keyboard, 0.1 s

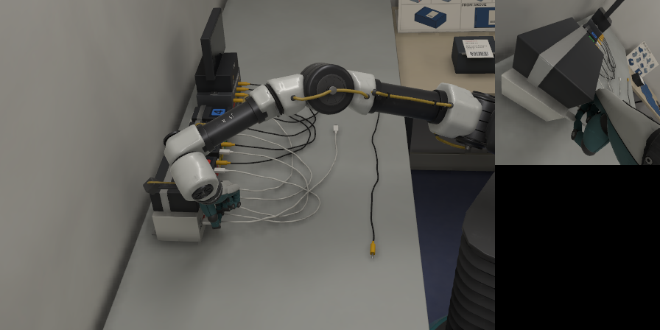R -135 924 981, 10 99 -9, 16 8 98, 0, tips 16 39 106, 19 52 109, 6 45 62, -11 43 56, -22 42 51. Base. Camera 1815, -5 62 79, 100 8 0

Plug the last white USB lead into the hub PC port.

> a1
